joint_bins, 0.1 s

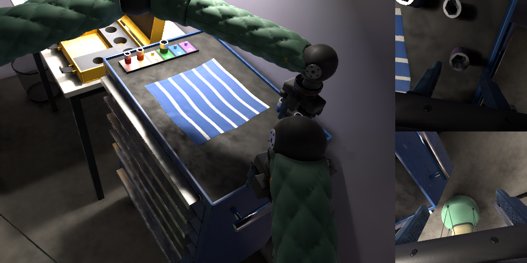R joints 84 45 -73 112 -90 103 -114, 719 -176 1098, 0 0 -100, 0 -100 0, 110. L joints 96 22 -98 73 -83 86 -117, 945 57 1043, 0 0 -100, 22 -97 0, 62. Torso joints 682. Base. Camera 425 -411 1688, 30 59 -75, 93 -35 9

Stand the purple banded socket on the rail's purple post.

128 128 128 128 128 128 128 255 128 128 128 128 128 128 128 145 128 128 128 128
